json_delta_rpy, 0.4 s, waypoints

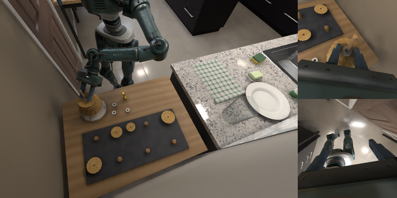R 234 -169 364, 0 0 -100, 0 -100 0, 110. L 551 238 158, 76 9 -64, 11 -99 -1, 34. Base. Camera 709 637 758, -45 -17 -88, -47 88 7

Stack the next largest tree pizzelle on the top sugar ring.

{"right": {"position": {"x": 0.1, "y": 0.0, "z": -0.2}}, "left": {"position": {"x": -42.5, "y": 34.9, "z": 11.9}, "rotation": {"roll": 0.0, "pitch": -0.1, "yaw": 5.0}, "grip": 0.69}, "base": {"forward": -0.1, "left": 0.0, "turn_left": 0.0}}
